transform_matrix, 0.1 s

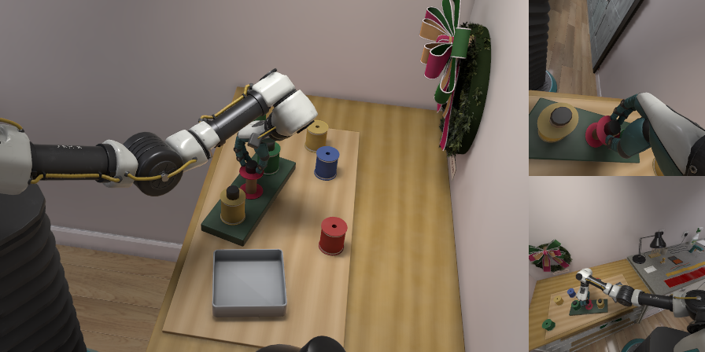R 586 -241 1000, 1 0 -100, 0 100 0, 27, tips 16 25 124, 24 68 125, 6 68 125, -10 43 56, -22 42 51. Base. Camera -198 -976 1945, 55 49 -67, 69 -73 3
matrix: -1.000 0.002 0.008 0.586 0.002 1.000 -0.002 -0.241 -0.008 -0.002 -1.000 1.000; gripper: 0.027; thumb: 0.016 0.025 0.124; index: 0.024 0.068 0.125; middle: 0.006 0.068 0.125; ring: -0.010 0.043 0.056; little: -0.022 0.042 0.051
base: 0.000 0.000 0.000

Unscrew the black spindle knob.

matrix: -0.987 0.158 -0.002 0.586 0.158 0.987 -0.001 -0.241 0.002 -0.001 -1.000 0.999; gripper: 0.032; thumb: 0.015 0.022 0.124; index: 0.024 0.070 0.125; middle: 0.006 0.070 0.125; ring: -0.010 0.042 0.056
